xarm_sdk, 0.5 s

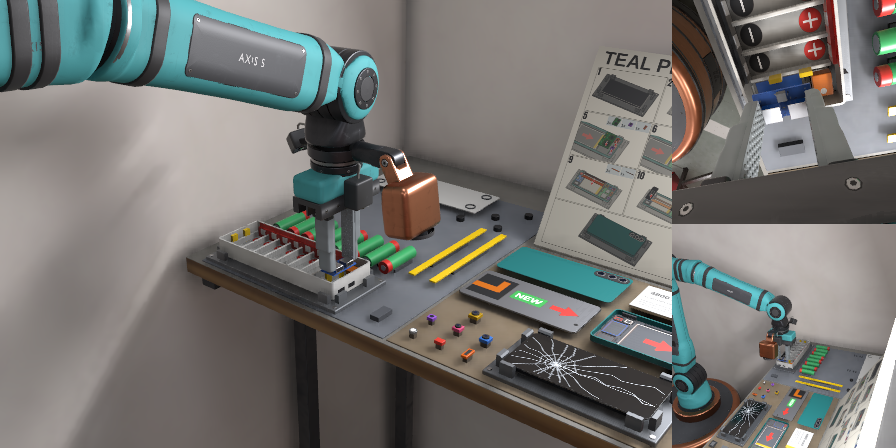R 540 -270 860, 0 0 -100, 81 -58 0, 33. Camera -405 -367 1337, 90 10 -41, 10 -100 -2
arm.set_servo_cartesian([539.8, -269.8, 859.5, -179.9, 0.3, 54.5])
arm.set_gripper_position(254)

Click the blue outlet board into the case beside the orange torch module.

arm.set_servo_cartesian([540.2, -269.5, 837.9, -179.9, 0.3, 54.5])
arm.set_gripper_position(178)
